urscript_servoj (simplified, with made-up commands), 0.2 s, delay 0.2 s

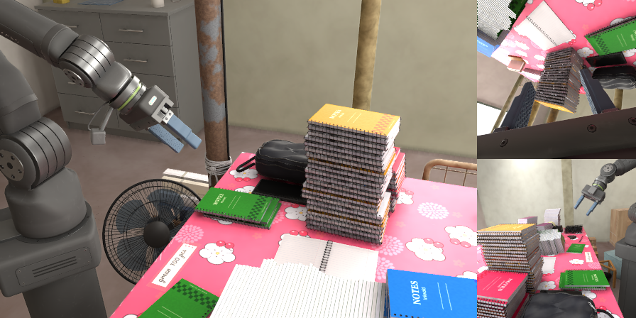R joints 51 -20 132 33 33 -92, 276 -210 282, 61 -28 -74, -16 87 -46, 65. Camera 14 -957 679, 39 78 -48, 89 -46 -4
servoj([0.8889, -0.3434, 2.2987, 0.5705, 0.5827, -1.6042])
rq_move(104)

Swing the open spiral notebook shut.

servoj([0.9792, -0.1077, 2.1929, 0.7254, 0.6916, -1.0082])
rq_move(139)
